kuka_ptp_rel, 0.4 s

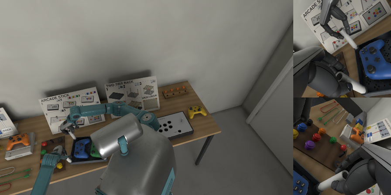R joints 79 17 -59 77 55 -71 14, 631 -41 130, -2 0 -100, 80 59 -1, 13, tips 16 30 124, 22 58 125, 3 57 125. L joints 84 43 -76 111 60 -64 37, 536 103 130, -1 -5 -100, -83 55 -2, 12, tips 15 -31 124, 22 -59 125, 4 -58 125. Torso joints 238. Base. Camera -172 241 1207, 33 -57 -75, -89 -46 -3

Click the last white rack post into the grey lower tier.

R: PTP_REL {A1 -1.62, A2 -0.25, A3 -0.46, A4 -1.06, A5 -0.93, A6 1.89, A7 -0.62}
R: GRIP(0.0)
R: SET_thumb({thumb_x 0.2, thumb_y 1.9, thumb_z -0.5})
L: PTP_REL {A1 -2.03, A2 -0.41, A3 -0.78, A4 -1.09, A5 -2.03, A6 1.77, A7 -0.14}
L: GRIP(0.2)
L: SET_thumb({thumb_x -0.3, thumb_y -1.4, thumb_z -0.9})
